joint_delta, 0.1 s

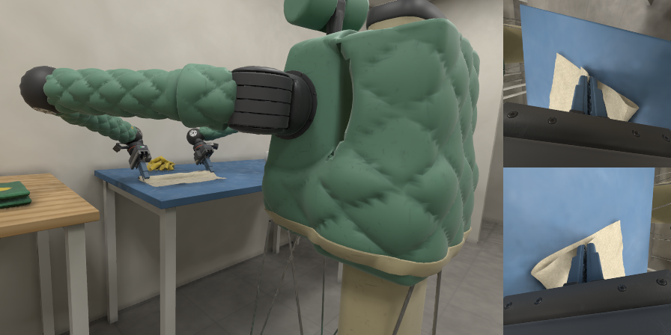R joints 99 29 -115 83 132 -98 -42, 754 -125 824, -67 0 -74, -74 0 67, 2. L joints 94 36 -108 85 -55 103 -42, 750 196 825, -67 0 -75, 75 0 -67, 2. Torso joints 545. Base. Camera -346 670 1040, 71 -69 -14, -69 -72 4

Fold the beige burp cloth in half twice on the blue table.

R503509499523500508511502 L501509501521500495511501 B500500500
